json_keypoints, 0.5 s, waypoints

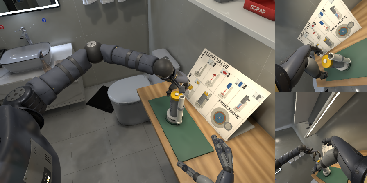R 551 -106 348, -13 99 -5, 89 14 43, 96, tips 15 -12 123, 21 106 124, 4 106 125, -13 107 122, -28 104 102. L 667 258 221, -5 22 -97, -97 -23 0, 71, tips 13 -2 123, 25 -88 125, 8 -89 125, -10 -42 59, -22 -40 53. Camera 354 -308 819, 16 71 -68, 96 -28 -7
{"right": {"points": [566.6, -224.9, 353.5, 499.3, -114.0, 323.0, 603.1, -98.1, 372.4], "thumb": [14.9, -12.0, 123.1], "index": [21.1, 105.6, 124.2], "middle": [3.9, 106.3, 125.3], "ring": [-12.6, 106.7, 121.6], "little": [-28.1, 104.3, 102.2]}, "left": {"points": [673.1, 231.2, 338.0, 622.6, 247.1, 221.0, 711.6, 268.0, 221.1], "thumb": [13.0, -2.2, 123.4], "index": [24.8, -88.3, 125.1], "middle": [8.0, -88.9, 124.8], "ring": [-9.8, -41.6, 59.0], "little": [-21.9, -39.6, 52.9]}}

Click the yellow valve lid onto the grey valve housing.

{"right": {"points": [566.0, -224.2, 354.5, 498.8, -113.3, 323.8, 602.5, -97.4, 373.3]}, "left": {"points": [614.9, 267.5, 376.6, 574.4, 245.2, 257.2, 661.0, 265.5, 257.2], "thumb": [14.9, -4.3, 124.3], "index": [24.2, -88.8, 125.0], "middle": [6.9, -89.5, 124.8], "ring": [-9.8, -40.5, 65.6], "little": [-21.0, -38.8, 59.1]}}
